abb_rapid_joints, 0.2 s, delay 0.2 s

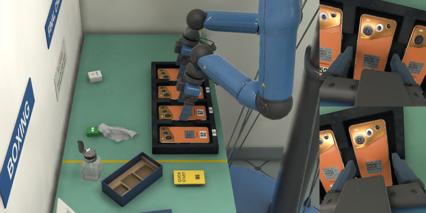R joints -11 -18 110 1 -79 -3, 365 -157 846, 21 5 -98, 25 -97 0, 83. L joints -42 -17 110 -11 -85 56, 312 64 846, 22 5 -97, 25 -97 0, 87. Torso joints 781. Base. Camera 106 1387 1965, 16 -75 -64, -97 -23 2
T_ROB_R: MoveAbsJ [-11.2,-18.0,110.2,0.7,-79.4,-3.2], vmax, fine, tool0;
T_ROB_R: g_MoveTo 82.6;
T_ROB_L: MoveAbsJ [-41.8,-17.5,109.7,-10.8,-84.8,56.4], vmax, fine, tool0;
T_ROB_L: g_MoveTo 86.6;
Set_torso [781.0];
Set_base [0.0,0.0,0.0];

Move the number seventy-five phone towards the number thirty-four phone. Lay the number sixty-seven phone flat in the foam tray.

T_ROB_R: MoveAbsJ [-7.4,-21.3,124.1,1.6,-87.7,-6.9], vmax, fine, tool0;
T_ROB_L: MoveAbsJ [-44.7,-21.3,124.1,-13.2,-94.5,56.9], vmax, fine, tool0;
Set_base [0.0,-0.1,0.0];
